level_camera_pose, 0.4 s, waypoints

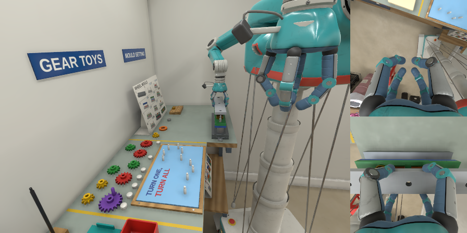R 242 323 967, 0 100 0, 83 0 56, 78, tips 0 -45 123, 45 0 123, 0 46 123, -47 0 123. L 179 92 266, -1 100 0, -76 0 65, 21, tips 0 18 123, 18 0 123, 0 -17 123, -17 0 123. Base. Camera 477, -3 37 93, 100 7 0
R561581492500600500583500556078t500500500i500500500m500500500r500500500 L545523316499600500424500565021t500500500i500500500m500500500r500500500 B500500500

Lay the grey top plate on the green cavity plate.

R561582491501600500583500555063t500528492i458500485m500458486r541500487 L545523316499600500424500565022t500500499r499500500
